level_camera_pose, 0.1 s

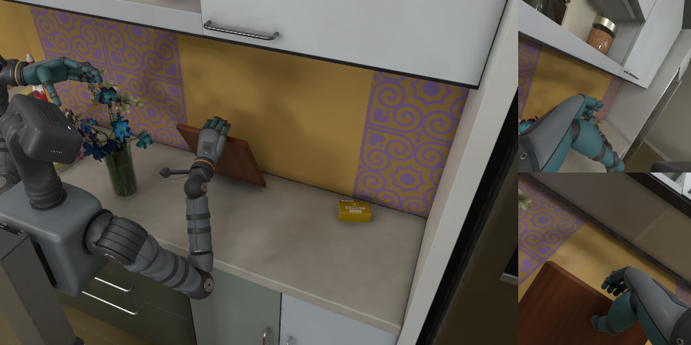R -133 788 1144, 23 37 90, 9 -93 36, 52, tips 15 12 125, 21 80 125, 4 80 125, -13 80 122, -28 82 109. L -438 537 978, 75 35 -56, -65 28 -70, 96, tips 15 12 123, 21 -106 124, 4 -106 125, -13 -107 122, -28 -104 102. Camera 1070, 0 63 77, 100 0 0
R467697536523537590509407536052t500500500i500500500m500500500r500500500l500500500 L390634494575535444435528430096t500500500i500500500m500500500r500500500l500500500

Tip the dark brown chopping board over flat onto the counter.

R462703528513546588506411545062t500493499i500506500m500506500r500507500l500507500 L391634494575535444435528430096
